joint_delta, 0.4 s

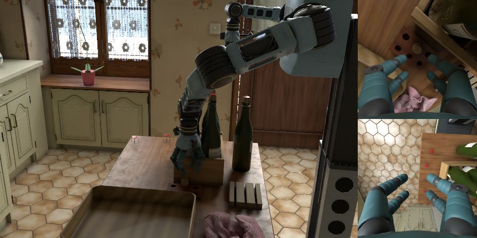R joints 109 110 -105 127 86 -95 -78, 308 -441 393, 0 0 -100, -10 99 0, 33, tips 19 -25 131, 19 25 131, -19 25 131, -19 -25 131. L joints 70 21 -119 81 -106 53 -68, 417 93 102, -1 1 -100, -75 -66 0, 38, tips 19 27 131, 19 -27 131, -19 -26 131, -19 27 131. Torso joints 867. Base. Camera 245 1291 724, 16 -93 -34, -98 -17 1

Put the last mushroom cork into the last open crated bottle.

R500500500500500500500499t500499500i500500500m500501500r500500500 L462479494444487465481500i500500500m500500500r500500500
